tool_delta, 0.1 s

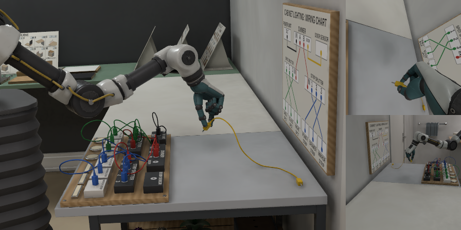R 85 419 1486, 1 96 -28, 72 18 67, 1, tips 16 35 124, 16 58 126, 7 45 63, -10 43 56, -22 42 51. Base. Camera 1363, -1 25 97, 100 6 0

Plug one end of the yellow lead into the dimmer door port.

R502486503488502468499t500513496i503485494m500500500r500500500l500500501 B500500500
